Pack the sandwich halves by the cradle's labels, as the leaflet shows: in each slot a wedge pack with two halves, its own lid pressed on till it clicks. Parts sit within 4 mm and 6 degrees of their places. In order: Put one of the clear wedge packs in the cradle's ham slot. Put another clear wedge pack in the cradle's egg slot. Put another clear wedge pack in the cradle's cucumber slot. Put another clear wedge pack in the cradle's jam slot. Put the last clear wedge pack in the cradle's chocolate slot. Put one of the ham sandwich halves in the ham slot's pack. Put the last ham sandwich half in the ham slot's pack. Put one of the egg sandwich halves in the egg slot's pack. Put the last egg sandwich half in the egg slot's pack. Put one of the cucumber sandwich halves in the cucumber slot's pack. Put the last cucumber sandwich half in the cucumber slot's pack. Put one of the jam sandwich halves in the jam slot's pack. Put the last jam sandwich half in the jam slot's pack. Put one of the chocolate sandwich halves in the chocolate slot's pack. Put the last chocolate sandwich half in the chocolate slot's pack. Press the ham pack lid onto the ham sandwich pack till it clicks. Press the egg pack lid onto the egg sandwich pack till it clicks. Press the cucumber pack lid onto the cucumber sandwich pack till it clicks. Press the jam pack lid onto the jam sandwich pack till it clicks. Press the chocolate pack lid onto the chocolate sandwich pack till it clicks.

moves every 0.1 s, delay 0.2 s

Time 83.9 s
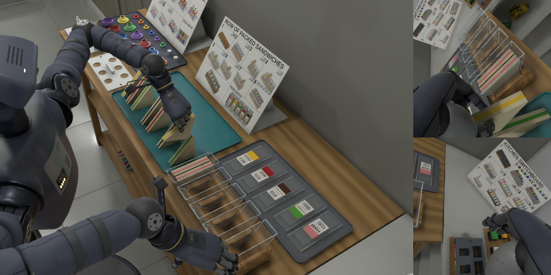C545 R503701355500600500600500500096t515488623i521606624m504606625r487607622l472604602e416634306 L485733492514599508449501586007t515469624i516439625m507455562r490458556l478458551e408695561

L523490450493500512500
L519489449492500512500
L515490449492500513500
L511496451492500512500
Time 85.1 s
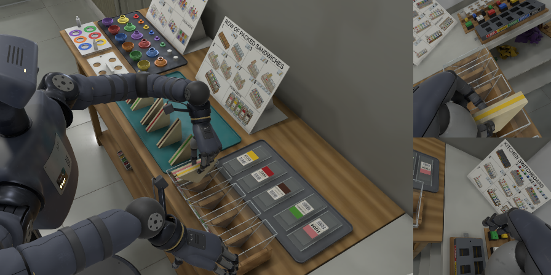C545 R503701355500600500600500500096t515488623i521606624m504606625r487607622l472604602e416634306 L498732451479597487449500586007t515469624i516439625m507455562r490458556l478458551e450719534

L500504500499500500500
L499510501
L499516501499501500500
L499520501
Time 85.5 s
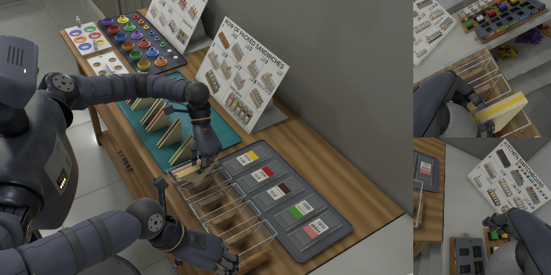C545 R503701355500600500600500500096t515488623i521606624m504606625r487607622l472604602e416634306 L498734451479597486449501586007t515469624i516439625m507455562r490458556l478458551e449720534

L500523501
L500524501t501492498i501508498r500499499
L499522501t501497499i501503499
L499518501t500501500i500499500r500501500
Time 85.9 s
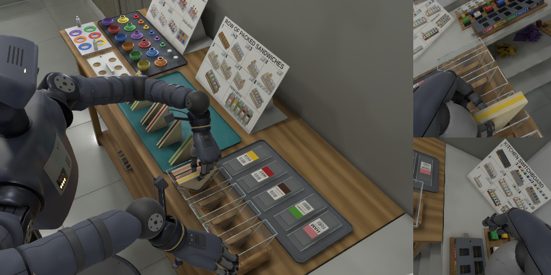C545 R503701355500600500600500500096t515488623i521606624m504606625r487607622l472604602e416634306 L498744452478597486450501586007t515469624i515439625m507455562r490458556l478458551e446724535

L499511501t500502500i500498500r500501501
L500504500t500503500i500497500
Lt500504500i500497500
Lt499507500i499494500m500501504r500500503l500501503
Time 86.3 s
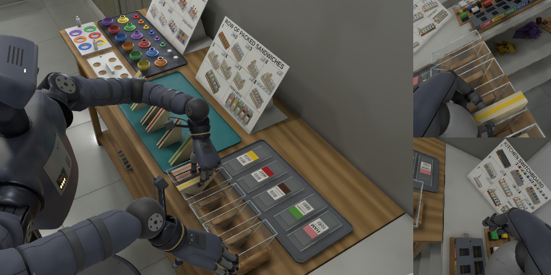C545 R503701355500600500600500500096t515488623i521606624m504606625r487607622l472604602e416634306 L498749452479597486450502586011t516471624i516436625m507455562r490458556l478458551e444726535

Lt499507500m500502507r500501504
Lt499506501i500496500m500501508r500503504l501502506
Lt500501501m500502504r500501505l501501503
Lm500501503r500500504
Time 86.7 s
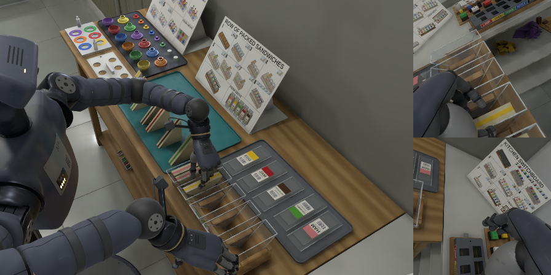C545 R503701355500600500600500500096t515488623i521606624m504606625r487607622l472604602e416634306 L498749452479597486450501586020t515478624i515430625m507457569r490460560l478460554e444726535

Lt500498500m500500502r500499503l500500502
L499493501m500499504r500500502
L498485504t500500499i500499500m500500502r500500502
L491483517501500497500t500501500m500499502l500500502
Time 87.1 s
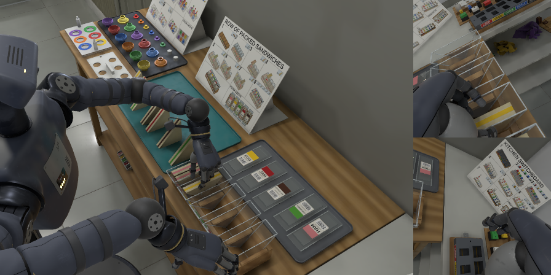C545 R503701355500600500600500500096t515488623i521606624m504606625r487607622l472604602e416634306 L497748452478597486450501586019t515478625i515429625m507457572r490460565l478460558e444725535

L481486533503500495500t500501500
L474492544504500494500l501500501
L472498548504500494500
L472501549504500494500
